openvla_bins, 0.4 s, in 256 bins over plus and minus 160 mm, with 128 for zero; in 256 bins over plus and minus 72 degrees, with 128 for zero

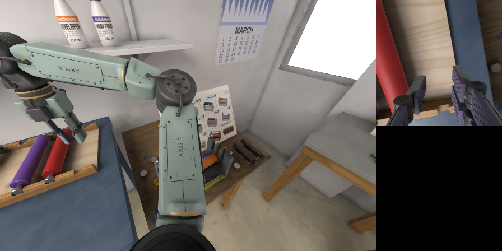R -381 39 417, 1 78 63, 96 -17 20, 32. Base. Head -15 39. Camera 1355, 0 -77 -64

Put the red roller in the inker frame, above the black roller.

70 134 124 128 115 117 67 128 128 128 128 128
